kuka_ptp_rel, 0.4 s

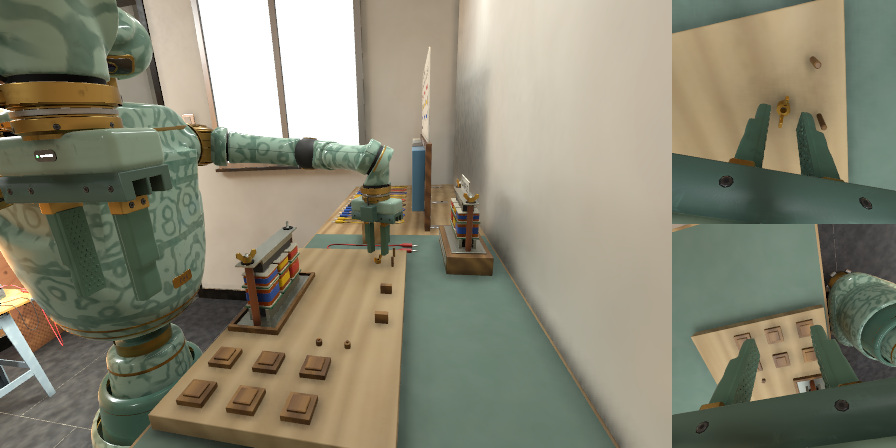R joints 136 71 -112 112 148 -122 -8, 421 -365 236, 0 0 -100, -100 0 0, 49. L joints 89 26 -83 75 115 -108 -31, 580 158 63, 1 -1 -100, 91 -40 1, 26. Torso joints 297. Base. Camera 665 -562 348, -24 93 -29, 97 23 -7

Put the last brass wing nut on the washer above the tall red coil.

L: PTP_REL {A1 -1.07, A2 -0.13, A3 0.00, A4 -0.22, A5 -1.31, A6 1.03, A7 -0.59}
